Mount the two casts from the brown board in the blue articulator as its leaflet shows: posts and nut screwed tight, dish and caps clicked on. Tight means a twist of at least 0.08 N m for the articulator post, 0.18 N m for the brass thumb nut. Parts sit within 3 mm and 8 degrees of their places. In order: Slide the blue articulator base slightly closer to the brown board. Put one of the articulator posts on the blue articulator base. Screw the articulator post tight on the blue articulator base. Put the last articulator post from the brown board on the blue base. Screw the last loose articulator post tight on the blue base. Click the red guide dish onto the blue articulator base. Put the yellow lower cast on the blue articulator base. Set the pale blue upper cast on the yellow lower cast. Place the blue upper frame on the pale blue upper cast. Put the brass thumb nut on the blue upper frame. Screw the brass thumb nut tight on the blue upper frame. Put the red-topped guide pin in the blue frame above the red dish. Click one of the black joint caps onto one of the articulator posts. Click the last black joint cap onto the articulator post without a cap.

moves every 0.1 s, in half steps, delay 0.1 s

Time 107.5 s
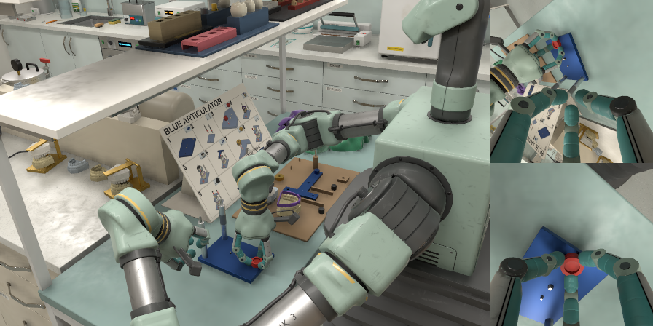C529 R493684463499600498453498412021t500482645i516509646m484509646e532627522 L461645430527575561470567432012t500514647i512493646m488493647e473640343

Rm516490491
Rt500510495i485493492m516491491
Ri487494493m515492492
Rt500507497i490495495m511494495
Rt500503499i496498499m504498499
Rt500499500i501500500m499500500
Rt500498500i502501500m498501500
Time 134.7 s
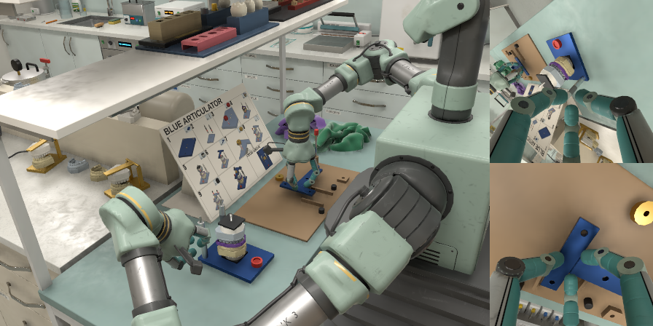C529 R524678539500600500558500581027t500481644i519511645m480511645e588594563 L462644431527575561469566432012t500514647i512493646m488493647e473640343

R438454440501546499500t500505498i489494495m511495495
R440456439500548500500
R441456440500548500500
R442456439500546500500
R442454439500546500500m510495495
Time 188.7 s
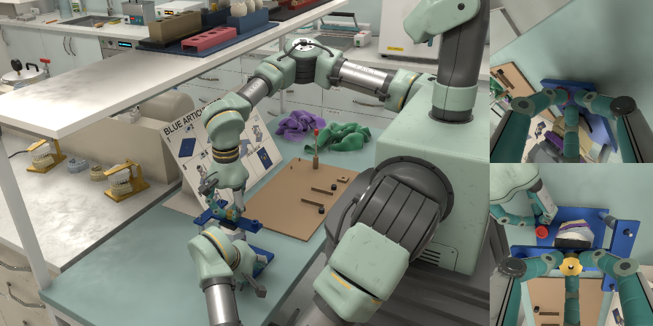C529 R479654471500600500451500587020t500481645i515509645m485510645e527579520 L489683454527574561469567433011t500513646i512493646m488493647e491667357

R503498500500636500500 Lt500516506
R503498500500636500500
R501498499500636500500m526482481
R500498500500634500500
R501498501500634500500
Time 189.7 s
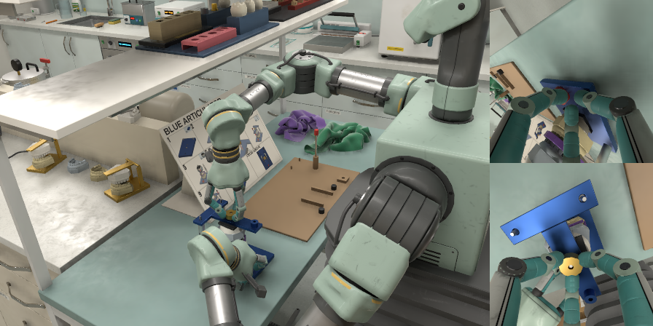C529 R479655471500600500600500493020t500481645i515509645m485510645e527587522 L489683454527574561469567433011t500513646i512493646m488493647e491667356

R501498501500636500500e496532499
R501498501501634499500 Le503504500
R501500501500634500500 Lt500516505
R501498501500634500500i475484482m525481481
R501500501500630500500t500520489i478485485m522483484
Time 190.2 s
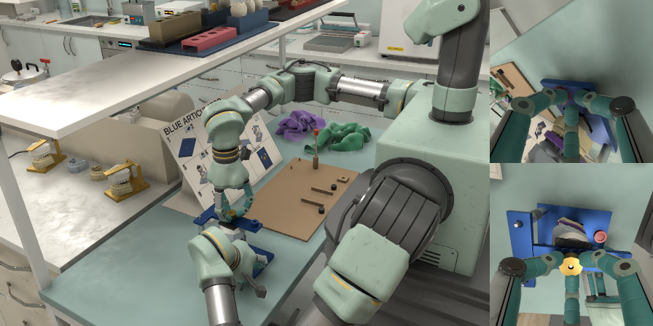C529 R479655471500600500554500416020t500482645i515509645m485510645e527592523 L489682454527574561469567433011t500513646i512493646m488493647e490668357

R504498501500608500500t500517492i482487489m518485488e497534500
R503498500500584500500t500516493i483488490m516485489
R504498501500562500500t500517491i481488488m518484487
R504500501500550500500t500520489i477488485m520483485
R504500501500542500500t500522488i474487483m522481483 Lt500517505
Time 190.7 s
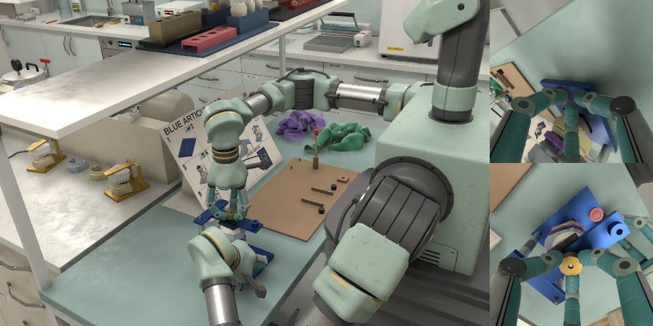C529 R479655471500600500475500403021t500481646i517507645m486510645e527598523 L489683454528574561469567433011t500513646i512493646m488493647e491667357

R504500501500536500500t500523486i473487481m523480481
R503500500500532500500
R503498500500528500500t500523487i472487481 Lt500517506
R503498500500522500500
R506498500500520500500
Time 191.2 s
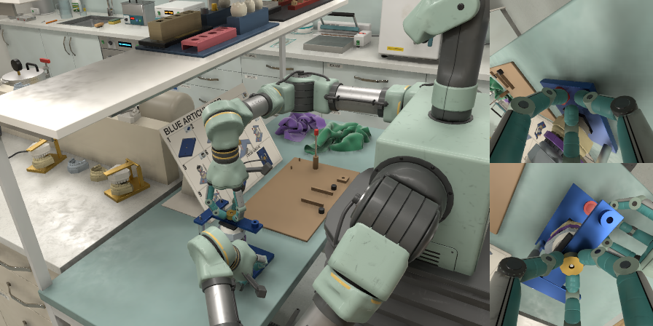C529 R479655471500600500453500412020t500482645i518507645m486510645e527600523 L489683454528574561469567433011t500513645i512493646m488493647e491668357

R506498500500518500500i470488481m522479482
R504498499500518500500
R504498499500516500500
R504498499500514500500
R504498499500512500500i470489481m523483483 Lt500516506
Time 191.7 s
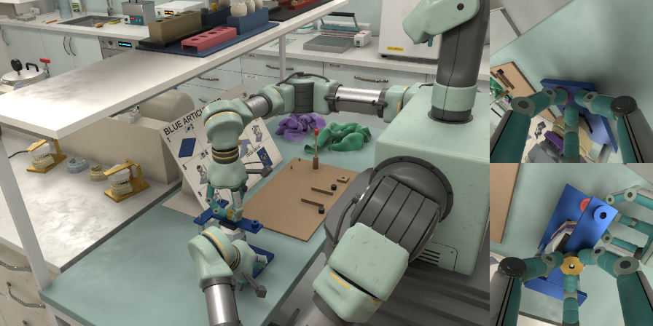C529 R479655471500600500441500420020t500482645i518507645m486507644e526601522 L489683454528574561469567433011t500513645i512493646m488493647e491667357

R504498499500512500500
hold
Lt500516506
hold
hold
R504498499500506500500i469490480m523484483
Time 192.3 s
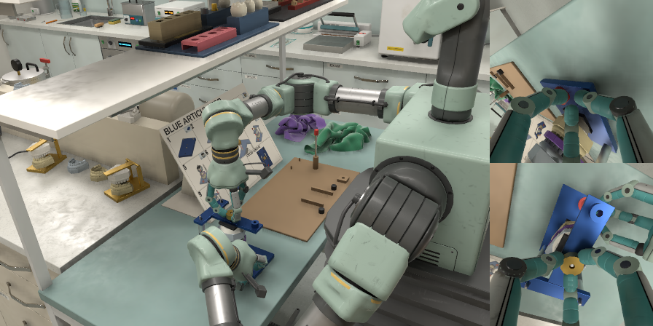C529 R479655472500600500436500423020t500482645i518507645m486507644e526602522 L489683454528574561469567433011t500513646i512493646m488493647e491667356

R504498499500508500500
hold
hold
hold
R504498499500506500500
R504498499500510500500
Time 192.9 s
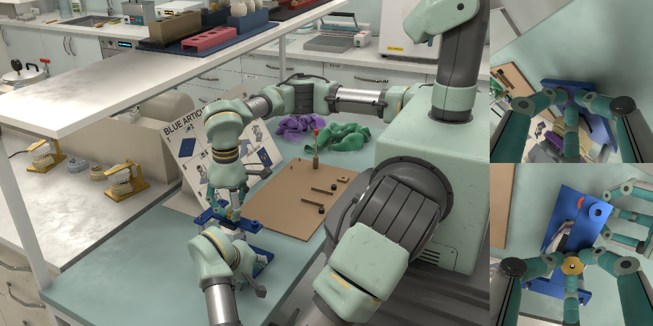C529 R479655472500600501434500425020t500482645i518508645m486508644e526602522 L489683454528574561469567433011t500513646i512493646m488493647e491667356

R504498499500512500500
R504498499500510500500t501521488i468491480
hold
hold
hold
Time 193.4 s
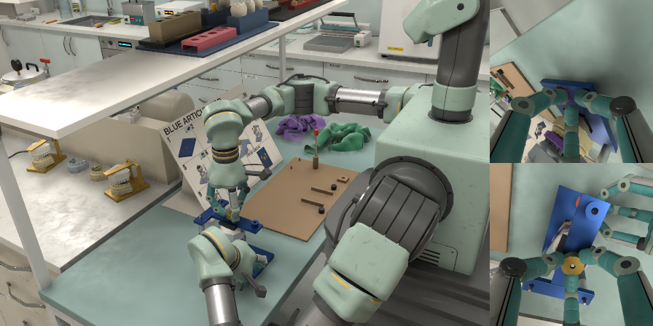C529 R479655472500600501429500429020t500482645i518508645m486508644e527602522 L489683454528574561469567433011t500513646i512493646m488493647e491667356

Rt501511495i483494492m512491493
Rt500501500i499500500m501500500
Rt500499500i501501500m499500500
Rt500497500i501502500m498501500
Rt500497500i502502500m497501500
Rt500495500i503503500m495502500
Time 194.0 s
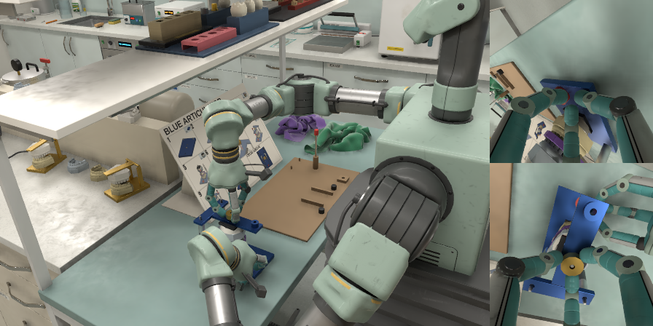C529 R479655472500600501429501430025t500480646i520508646m484510645e526602522 L489683454527574561469567433011t500513646i512493646m488493647e491667356

Rt500494500i503503500m493503500
Rt500496501i502503501m494503501
Rt500498501
Ri501502501m499501501
R501488501 L503500500
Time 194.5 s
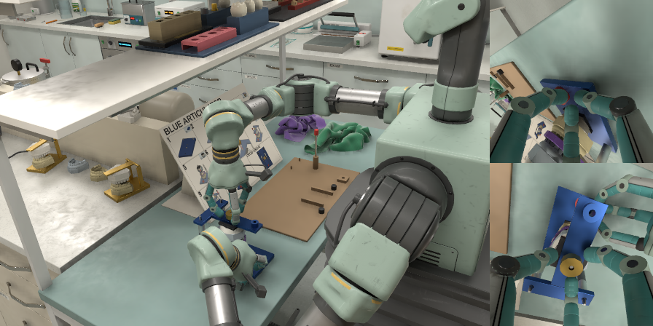C529 R479655471500600501429501430037t500473646i523512646m477514646e526602522 L489683454527574561469567433011t500513646i512493646m488493647e491667356

R503470503 L503486500
R514460520499498501500 L496472493
R534466548499494501500t500499500 L486462480
R555480581500488500500 L469456463t500507502
R566488601500484500500 L457448447t500497499
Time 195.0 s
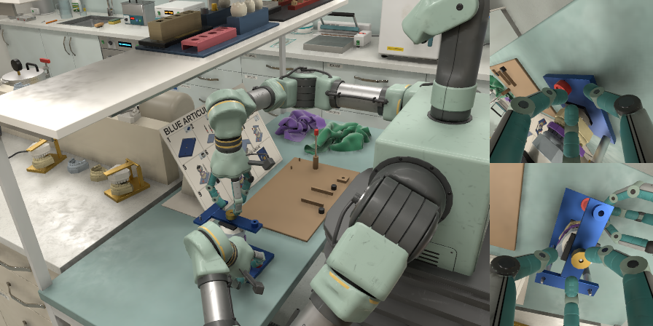C529 R481650474500600500430500429039t500473647i524513647m476514646e529599526 L487679452528575561469567432020t500526651i512493646m488493647e489666356

R571492609500484500500 L443442433t500489496
R571494609500484500500 L437440425t500488496
R571494609501484499500 L434440425
R571492609500484497500 L437442427
R570492611500484497500 L447450437
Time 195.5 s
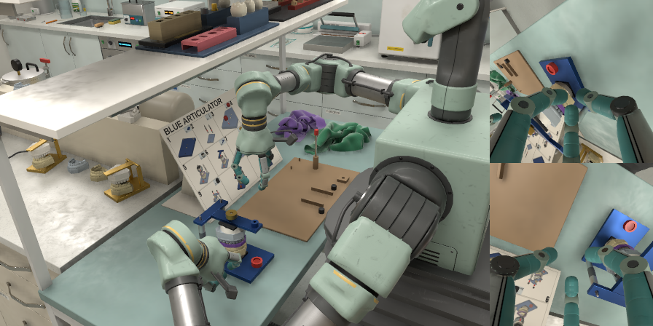C529 R496648500499600500440500420039t500472647i524513647m476514646e547597545 L474666437528575561469567432012t500515647i512493646m488493647e483655345

R570494611500484500500 L461460452
R570492611500482500500 L476474470
R570492611500482500500 L489484486
R570492611500484500500
R570492611500484500500
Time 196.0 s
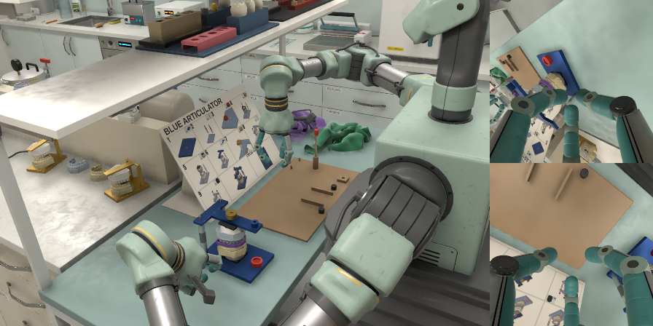C529 R511647525500600500451500413039t500472647i524513647m476514646e570594558 L466659428528575561469567432012t500515647i512493646m488493647e481647337

R570492611500484500500
R568492609501484499500
R568494609501484499500
R568494609501484499500
R568494609500482500500
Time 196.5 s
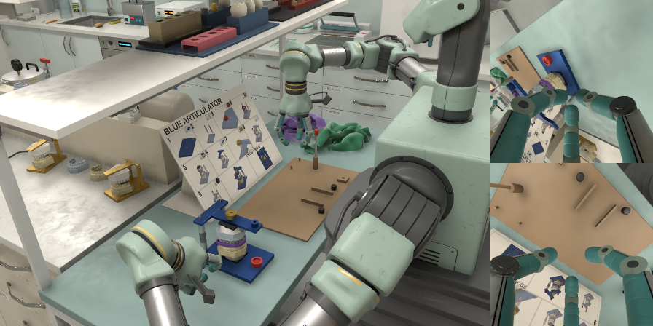C529 R526646550500600500462500407039t500472647i524513647m476514646e593592564 L466659428528575561469567432012t500515647i512493646m488493647e481646337

R568494609501482501500
R566494607501484501500
R564496602503486500500
R553502585501488499500
R538514558501490499500
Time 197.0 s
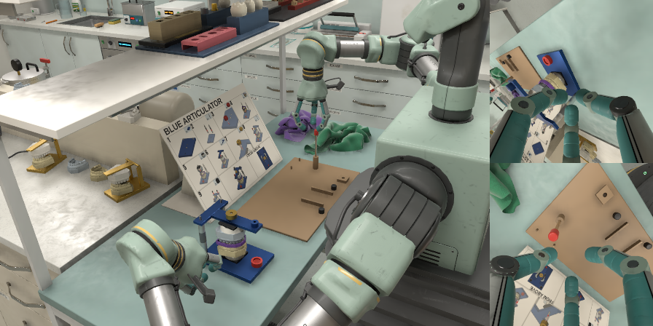C529 R540645574500600500474500403039t500472647i524513647m476514646e610591564 L466659428528575561469567432012t500515647i512493646m488493647e481646338

R521518530
hold
hold
hold
hold
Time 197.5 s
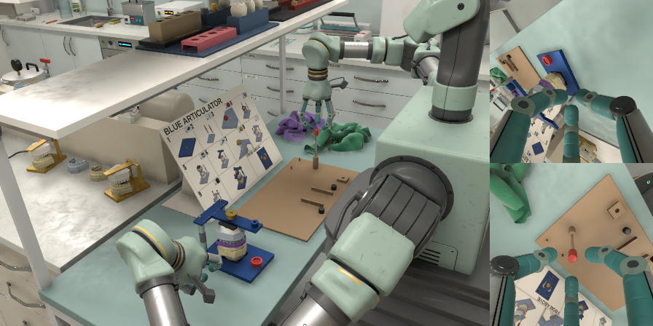C529 R544648580500600500477500403039t500472647i524513647m476514646e613592564 L466659429528575561469566432012t500515647i512493646m488493647e481646338

hold
R501498499
hold
R500498497
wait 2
R501512496t500501500i498499499m501499500
R501528496t500508497i489494495m510494496
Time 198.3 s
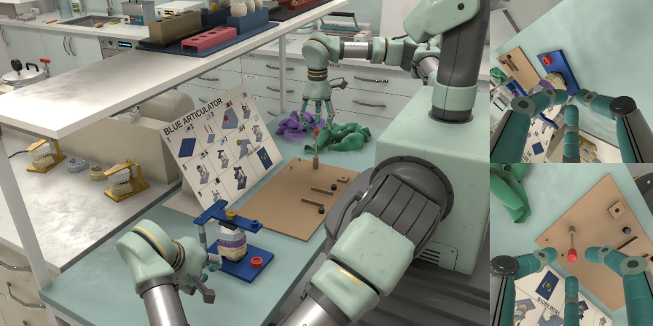C529 R544648580500600500477500403039t500472647i524513647m476514646e613592564 L466659428528575561469566432012t500515647i512493646m488493647e481646338

R501536496t500503500i497498500m502498500
R501530499t500506498i492496497m508495497
R501518499t500515494i482490490m519489490
Rt500501500i498499500m502499500
Rt500506498i492495497m508496497
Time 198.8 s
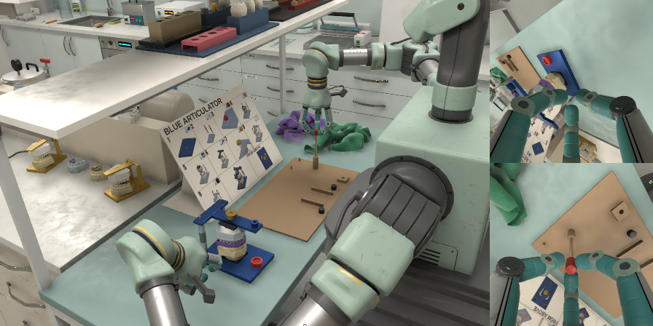C529 R544655579500600500477500403009t500484643i510506641m490506641e613595564 L466659429528575560469566432012t500515647i512493646m488493647e481646338

Rt500492504i512507506m488507506
Ri511506505m490506505
Rt500498501i502501502m498501502
Rt500514494i481489490m519489490
Rt500503500i498499500m502498500
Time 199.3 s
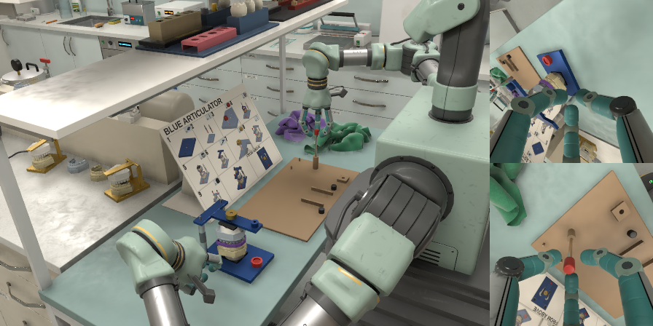C529 R544655579500600500477500403027t500478646i518511646m482511647e613595564 L466659428528575561469566432012t500515647i512493646m488493647e481646338

Rt500506502i500500502m500500502
Rt500505498i494497497m506496497
Rt500518490i477487484m523487484
Rt500525483i468481473m532481473
Rt500523485i470483475m530483475
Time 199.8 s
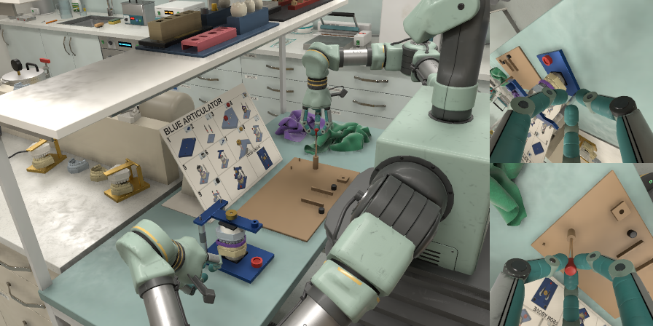C529 R544655579500600500477500403008t500487644i510506644m490505644e613595564 L466659428528575561469566432012t500515647i512493646m488493647e481646338

R501494499t500523485i470483476
R501478499m529485476
R501460499
R501442496m529484476
R501436496
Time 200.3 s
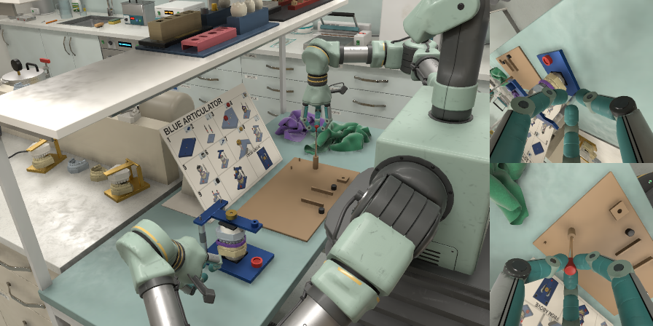C529 R544651579500600500477500403007t500487644i510505644m491505644e613594564 L466659429528575560469566432012t500515647i512493646m488493647e481646338

R500434492500498500500
R496436484500496500500
R486442457500488500500
R475450429500482500500
R465456402500474500500
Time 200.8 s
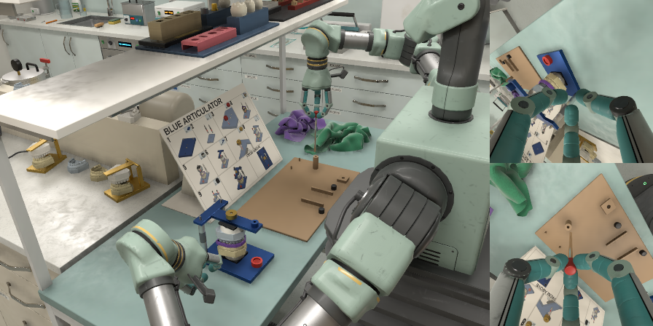C529 R542638575500600500481500402007t500487644i510505644m491504644e612588563 L466659429528575560469566432012t500515647i512493646m488493647e481646338

R458460387500470500500
R454464379500468500500
R450470378500468500500i471482475e432474497
R449474379500468500500
R447476381500468500500
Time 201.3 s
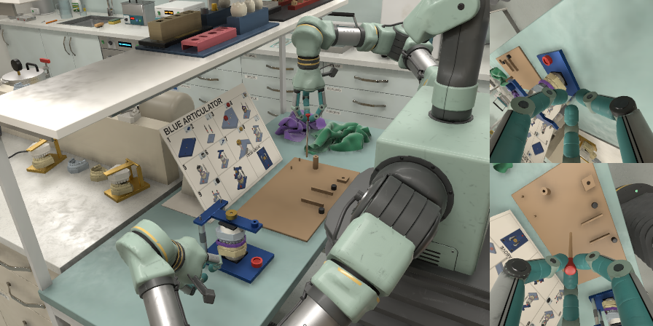C529 R532630550500600501504501400007t500487644i510505644m491504644e603584563 L466659428528575561469566432012t500515647i512493646m488493647e481646338

R447478381499468501500
R444478381499468501500
R444480381499468501500
R444480381500468500500
R447480381500468500500
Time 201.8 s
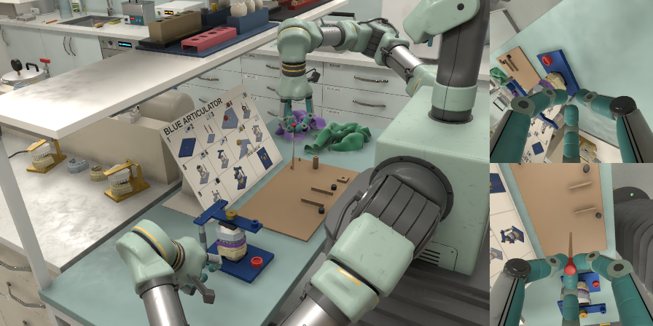C529 R520626524499600501528501404007t500487644i510505644m491504644e582579560 L466659428528575561469566432012t500515647i512493646m488493647e481646338

R447480381500468500500
R447478381499468501500
R446478382499468501500
R446480382499468501500
R447480381500468500500
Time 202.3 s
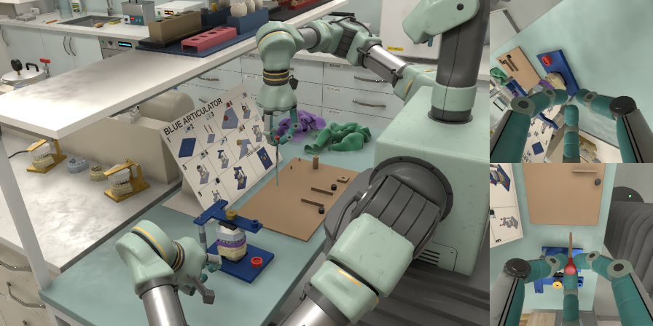C529 R507622498499600501551501414007t500487644i510505644m491504644e558574549 L466659428528575561469567432012t500515647i512493646m488493647e481646338

R451482379500468500500
R454482379501468501500
R458482384500468503500
R463486394499470501500
R474498419499478501500i471481474
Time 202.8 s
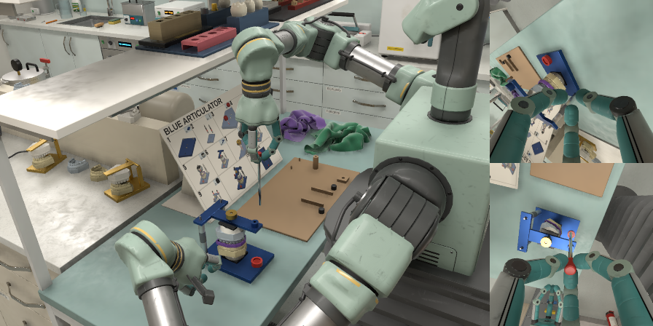C529 R496618471499600502571502429007t500487644i510505644m491504644e538569530 L466659428528575561469567432012t500515647i512493646m488493647e481646338

R483512449499486501500 L504498501
R495514477
hold
hold
hold
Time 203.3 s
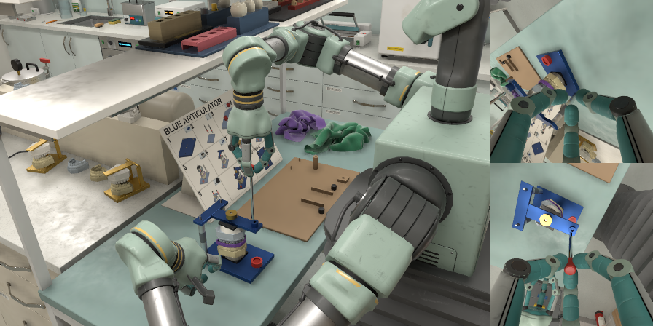C529 R493620462499600501576502435007t500487644i510504644m491504644e531569521 L466660428528575561469567432012t500515647i512493646m488493647e481647338

hold
hold
hold
hold
R506498503
hold
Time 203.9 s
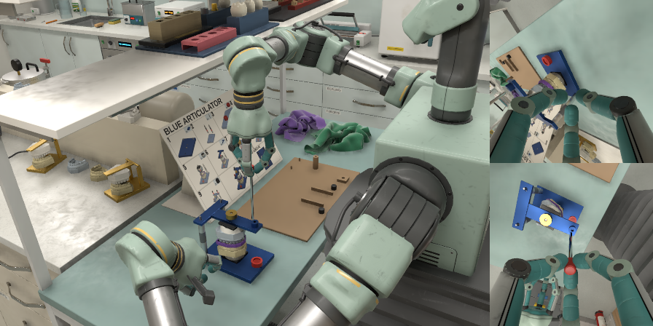C529 R493620462498600501576502435007t500487644i510504644m491504644e531569521 L466660428528575561469567432012t500515647i512493646m488493647e481647338

hold
hold
R503500500501500499500
R504504501501500496500
R504508501
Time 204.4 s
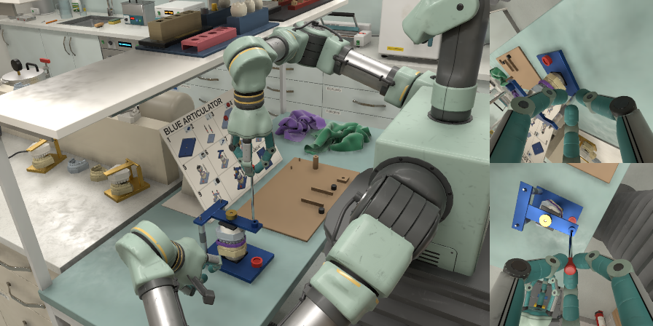C529 R493620462499600501576502435007t500487644i510504644m491504644e531569521 L466660428528575561469567432012t500515647i512493646m488493647e481647338

R504510501
R503512500
R504514499
R506510500
hold
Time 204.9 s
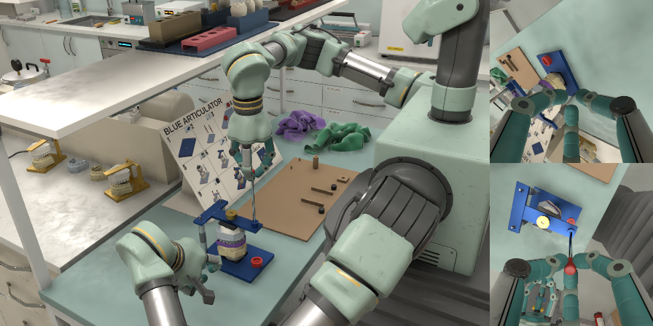C529 R493623462500600502576501435007t500487644i510504644m491504644e530571520 L466660428528575561469567432012t500515647i512493646m488493647e481647338

hold
hold
R503520500
R503542500t500523486i470482473m528484477
R503568500
R503578500
